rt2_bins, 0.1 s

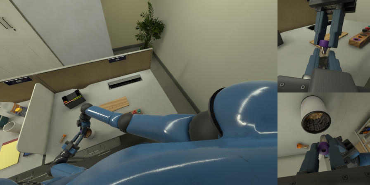R 403 322 154, -28 51 -81, -94 -32 13, 26. L 387 344 129, 74 -67 -12, -68 -71 -20, 22. Base. Camera 98 -24 922, 53 -19 -83, -33 -94 0

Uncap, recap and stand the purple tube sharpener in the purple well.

0 128 128 128 113 150 91 207 128 128 128 128 128 128 218 128 128 128
